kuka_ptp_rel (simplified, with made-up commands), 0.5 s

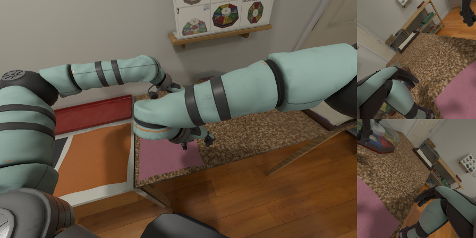R joints 129 13 -90 97 -128 131 -65, 390 71 918, 0 0 -100, 55 -84 0, 60, tips 12 3 105, 18 76 105, 4 75 105. L joints 96 76 -79 104 120 -54 3, 555 179 918, 0 -1 -100, -54 84 0, 60, tips 13 -3 104, 18 -76 106, 3 -76 105. Torso joints 157. Base. Head 20 36. Camera 199 34 1266, 60 28 -75, 33 -94 -8

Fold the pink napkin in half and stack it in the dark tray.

R: PTP_REL {A1 -0.03, A2 0.10, A3 0.01, A4 0.12, A5 -0.01, A6 -0.02, A7 0.05}
R: GRIP(60.1)
L: PTP_REL {A1 0.06, A2 -0.06, A3 -0.03, A4 0.00, A5 -0.06, A6 -0.02, A7 0.11}
L: GRIP(59.9)
SET_base({forward -46.5, left 71.5, turn_left 0.03})
